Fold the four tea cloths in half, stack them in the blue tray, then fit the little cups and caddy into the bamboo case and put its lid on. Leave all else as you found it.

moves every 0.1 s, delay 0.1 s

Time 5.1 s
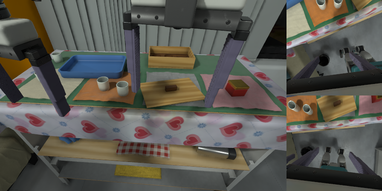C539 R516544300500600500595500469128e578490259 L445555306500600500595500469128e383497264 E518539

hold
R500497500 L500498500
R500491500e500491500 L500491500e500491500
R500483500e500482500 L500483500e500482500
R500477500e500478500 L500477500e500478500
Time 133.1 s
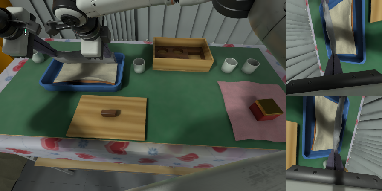C553 R469586360502584554502446584002e539512307 L417585362501585553498553415003e384533258 E488553

R500509488498500500500 L499509488498500500500
R500510489 L500510489
R499510489499500500500 L500510489
R499510489499500500500 L499510489499500500500
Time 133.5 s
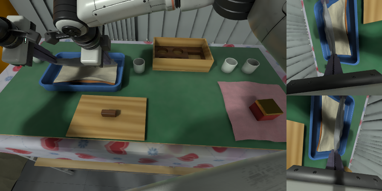C553 R469589355502585552502448585002e540513308 L417589356501586552498552414003e382534255 E488553

R500511490499500500500 L500511490
R500512491499500500500 L500512491498500500500
R500512491498500500500 L500512492
R500512491 L500512492
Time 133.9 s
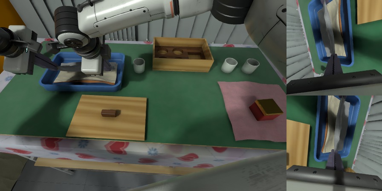C553 R469594351502586551502449586002e539515308 L416594352501587550498550413003e380536253 E488553

R500512492499500500500e498503500 L500512492499500500500
R500512494499500500500e498502500 L500511493e497500498
R500511495 L500511494499500500500
R500509495499500500500 L500509496
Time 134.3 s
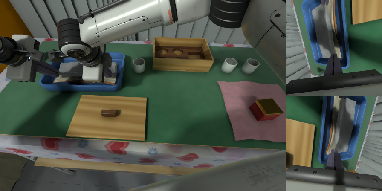C553 R469600347502587549502451587002e539517309 L416600348501587549498549413003e379537250 E488553

R500507496 L500508497499500500500
R500505498 L500505498
R500503499 L500503498
hold
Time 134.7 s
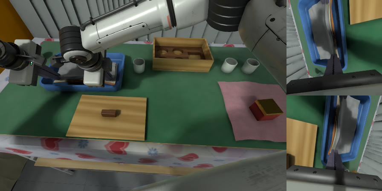C553 R469602346502588548502452588002e538518309 L416602348501588548498548412003e379538250 E488553

hold
hold
R500500500500500500516 L500500500500500500516
hold
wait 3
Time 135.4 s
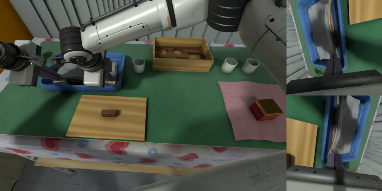C553 R469603346502588548502452588008e538518309 L416603347501588548498548412013e379538250 E488553

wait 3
R500499499 L500499500
R500497498 L500498499
R500493496 L500495498
R500489494 L500492496
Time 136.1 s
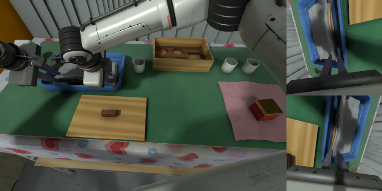C553 R469602346502588548502452588018e538518309 L416602347501588548498548412019e379538250 E488553

R500484492 L500490494
R500479489 L500488493
R503475486 L500487493
R508473484499502501500e510480497 L500486493
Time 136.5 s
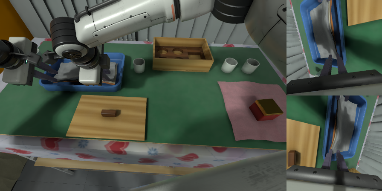C553 R469595342502587548502452587018e540514308 L416598345501588548498548412019e378536248 E488553

R519479485498505501505e516480498 L499487493
R532489487497510502500 L500487493
R541497490496513503510 L501487493
R544499492496513503500 L503487493
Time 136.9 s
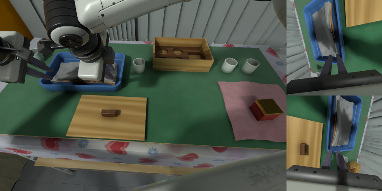C553 R477586336503589546510454588018e547506308 L416592342501588548498548412019e376534246 E488553

R545500491496513503514 L505489494499500499500
R545500491496513503500e539496500 L507491495498500499500
R544501492496513503504e539496498 L509493496496499499503
R544501492496513503500e539498496 L511496496495499499500
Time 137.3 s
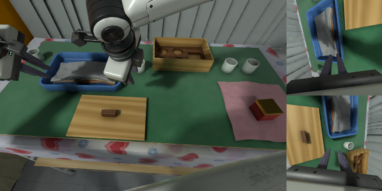C553 R499586331507592540532460586038e569504309 L419587339502589546499546411019e376532246 E488553

R545500491495513503505e540499493 L513497497495499499506
R544500491496513502500e541502492 L514498498495499499500
R544500491496513502505e541504490 L514498498495499499500
R544500491496513503500e542504486 L514499498495498499500
